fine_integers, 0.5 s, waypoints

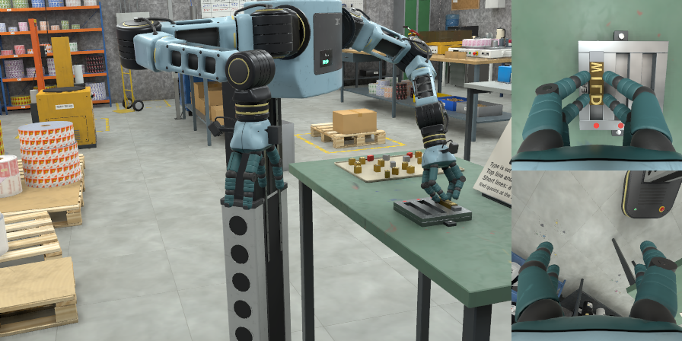R 151 -482 1071, 0 0 -100, 0 100 0, 112, tips 19 -66 131, 19 66 131, -19 66 131, -19 -66 131. L 390 129 907, 28 -31 -91, -74 -67 0, 15, tips 19 15 131, 19 -16 131, -19 -17 131, -19 16 131. Base. Camera 627 -1361 1369, -46 85 -25, 88 46 -4
15110,-48155,107054,-3,-31396,1,11170,1858,-6592,13113,1857,6576,13119,-1857,6574,13120,-1857,-6577,13119,38996,12928,90675,26596,-11769,5872,1520,1856,1529,13086,1857,-1611,13092,-1857,-1661,13116,-1857,1578,13133,0,0,0

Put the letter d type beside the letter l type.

15127,-48198,107031,-1,-31391,12,11170,1858,-6583,13117,1857,6567,13123,-1857,6567,13123,-1857,-6567,13123,39072,12924,90659,26567,-11732,5823,2660,1856,2178,13086,1857,-2211,13092,-1857,-1034,12786,-1857,1142,12739,-94,-37,9
